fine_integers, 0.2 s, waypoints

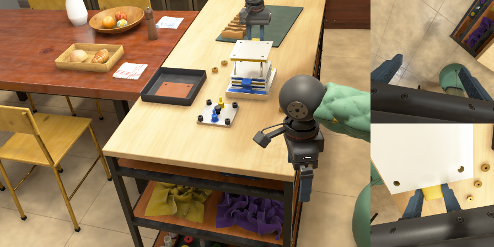R 673 -265 186, 0 0 -100, 94 -33 0, 35. L 692 559 261, 0 0 -100, 0 -100 0, 110. Base. Camera 859 1207 927, 8 -80 -60, -99 0 -13
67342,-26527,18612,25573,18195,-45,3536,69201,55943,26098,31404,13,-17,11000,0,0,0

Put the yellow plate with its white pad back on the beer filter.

67134,-30127,17212,25651,18071,-23,2540,69220,55923,26117,31417,12,-3,11000,-18,-2,-5
